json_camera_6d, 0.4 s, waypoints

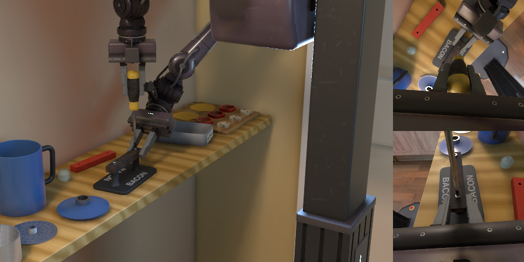R -149 53 1632, -35 77 -52, -91 -15 39, 25. L -152 -99 1568, -1 94 34, 100 -2 7, 28. Base. Camera 1500, 1 -94 -33
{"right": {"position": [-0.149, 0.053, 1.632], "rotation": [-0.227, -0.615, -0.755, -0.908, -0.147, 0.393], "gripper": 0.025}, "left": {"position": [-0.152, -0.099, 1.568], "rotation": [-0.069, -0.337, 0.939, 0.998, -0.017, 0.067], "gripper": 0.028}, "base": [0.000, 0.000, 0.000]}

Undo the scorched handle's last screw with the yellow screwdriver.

{"right": {"position": [-0.150, 0.053, 1.632], "rotation": [-0.228, -0.608, -0.760, -0.907, -0.152, 0.393], "gripper": 0.000}, "left": {"position": [-0.153, -0.099, 1.569], "rotation": [0.739, -0.222, 0.637, 0.674, 0.249, -0.695], "gripper": 0.000}, "base": [0.000, 0.000, 0.000]}
